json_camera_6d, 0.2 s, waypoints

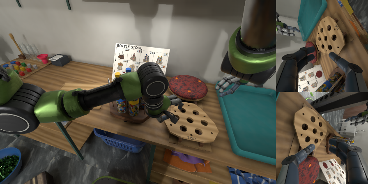R 408 -1 612, -74 63 25, -62 -47 -63, 36, tips 0 -27 146, 12 26 146, -12 26 146. L 145 77 515, 66 24 72, -55 80 24, 37, tips 0 27 145, 12 -27 146, -12 -27 147. Base. Camera 604, 0 -77 -64
{"right": {"position": [0.408, -0.001, 0.612], "rotation": [0.281, 0.615, -0.737, -0.615, -0.474, -0.630], "gripper": 0.036, "thumb": [0.000, -0.027, 0.146], "index": [0.012, 0.026, 0.146], "middle": [-0.012, 0.026, 0.146]}, "left": {"position": [0.145, 0.077, 0.515], "rotation": [0.516, 0.550, -0.656, -0.550, 0.800, 0.238], "gripper": 0.037, "thumb": [0.000, 0.027, 0.145], "index": [0.012, -0.027, 0.146], "middle": [-0.012, -0.027, 0.147]}, "base": [0.000, 0.000, 0.000]}

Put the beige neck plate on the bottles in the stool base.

{"right": {"position": [0.407, 0.037, 0.644], "rotation": [0.281, 0.615, -0.737, -0.615, -0.474, -0.630], "gripper": 0.036, "thumb": [0.000, -0.028, 0.145], "index": [0.012, 0.026, 0.146], "middle": [-0.012, 0.026, 0.146]}, "left": {"position": [0.144, 0.115, 0.547], "rotation": [0.516, 0.550, -0.656, -0.550, 0.800, 0.238], "gripper": 0.037, "thumb": [0.000, 0.027, 0.146], "index": [0.012, -0.027, 0.146], "middle": [-0.012, -0.027, 0.147]}, "base": [0.000, 0.000, 0.000]}
